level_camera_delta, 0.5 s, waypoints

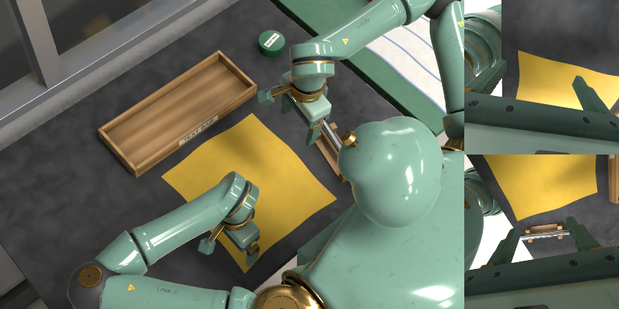R 172 1141 735, 0 100 0, -53 0 85, 79. L 39 1278 533, 1 100 2, -65 -1 76, 110. Base. Camera 1363, 3 87 50, 100 -3 0

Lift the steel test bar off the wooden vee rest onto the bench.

R569561531501611500487 L500500500499500499500 B500500500
